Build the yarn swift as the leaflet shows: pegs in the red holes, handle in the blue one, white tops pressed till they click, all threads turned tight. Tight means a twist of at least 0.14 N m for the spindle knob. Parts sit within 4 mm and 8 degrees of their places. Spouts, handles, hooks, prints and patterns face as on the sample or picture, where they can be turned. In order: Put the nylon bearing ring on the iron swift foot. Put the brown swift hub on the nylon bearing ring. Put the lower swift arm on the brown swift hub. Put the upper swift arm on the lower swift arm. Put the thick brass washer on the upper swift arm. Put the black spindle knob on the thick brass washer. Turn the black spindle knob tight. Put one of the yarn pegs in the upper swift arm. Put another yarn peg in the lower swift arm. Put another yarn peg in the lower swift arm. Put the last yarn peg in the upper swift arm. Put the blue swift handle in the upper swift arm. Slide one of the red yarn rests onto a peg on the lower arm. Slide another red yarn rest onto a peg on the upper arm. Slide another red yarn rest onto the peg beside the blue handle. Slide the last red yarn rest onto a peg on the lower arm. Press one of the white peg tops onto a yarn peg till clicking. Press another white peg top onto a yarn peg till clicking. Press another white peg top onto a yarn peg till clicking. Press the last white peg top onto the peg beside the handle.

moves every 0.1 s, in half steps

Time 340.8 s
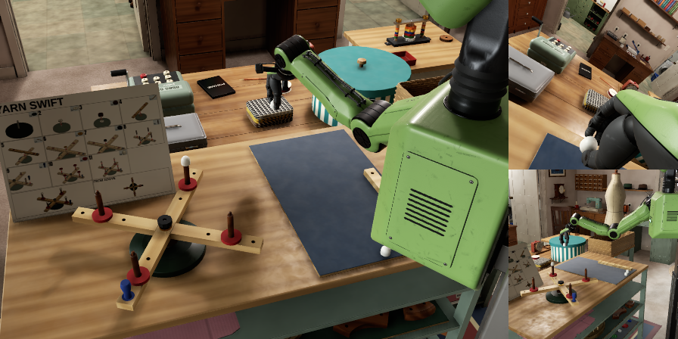C537 R521690574500600500482500598015t515532624i524564625m506561625r490543555e573659496

B500500501
B500500507
B500500519
R498500500500500500500 B500500532
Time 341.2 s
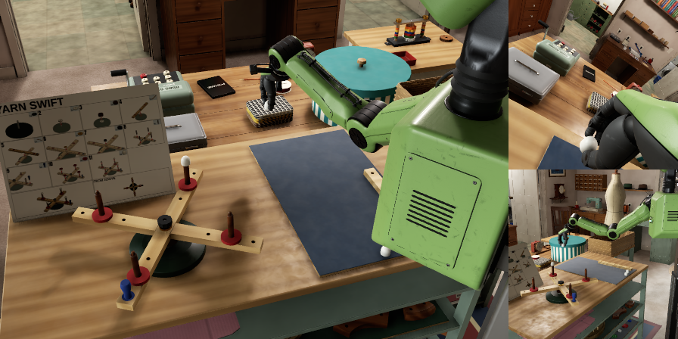C537 R514690572500600500478500598015t515532624i524564625m506561625r490543555e571659496

R496500497 B500500544
R496500497 B500500553
B500500562
R498498498 B500500568
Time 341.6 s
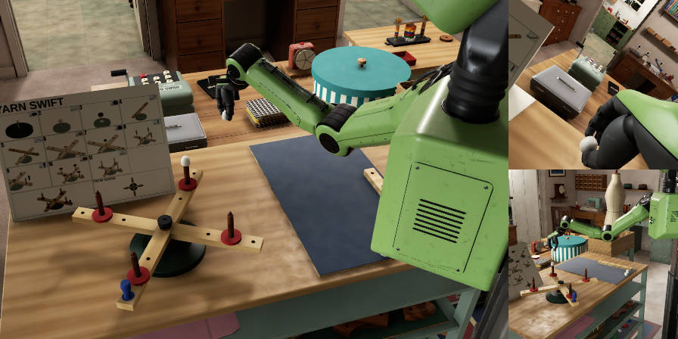C537 R484690557500600500462500593015t515532624i524564625m506561625r490543555e554659492

B500500573
B500500576
B500500577
B500500575
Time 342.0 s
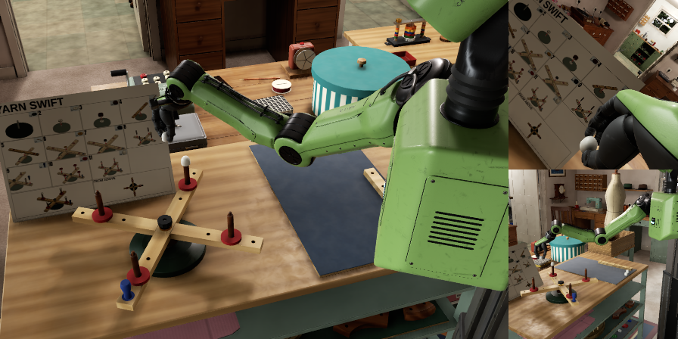C537 R448690528500600500442500581015t515532624i524564625m506561625r490543555e531659482

B500500571
B500500566
B500500559
R500500500 B500500549
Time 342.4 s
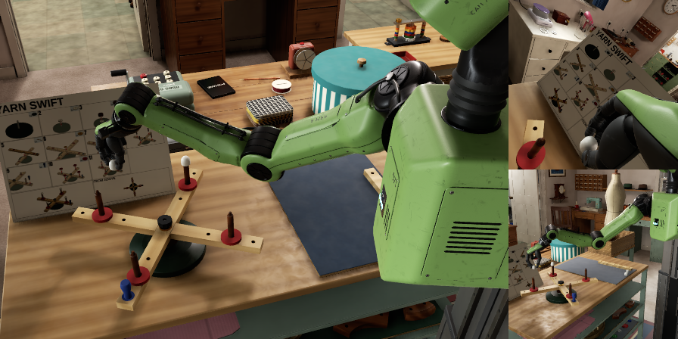C537 R423690499500600500427500569015t515532624i524564625m506561625r490543555e513659469

B500500538
R502500502 B500500527
Rt502513496i499494499 B500500515
R502498502
